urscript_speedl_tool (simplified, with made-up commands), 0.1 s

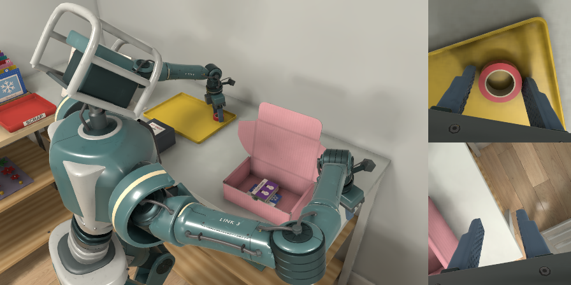R 327 741 683, 28 94 18, 56 -1 -83, 40. L 0 863 1355, 10 99 3, 32 0 -95, 57. Base. Camera 882, -1 60 80, 100 2 0

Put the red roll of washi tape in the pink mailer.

right: speedl(in_tool([0.000, 0.000, 0.000, 0.00, 0.00, 0.00]), a=5)
right: rq_move(161)
left: speedl(in_tool([0.000, 0.000, 0.000, 0.00, 0.00, 0.00]), a=5)
left: rq_move(132)
set_base([0.000, 0.000, 0.00])
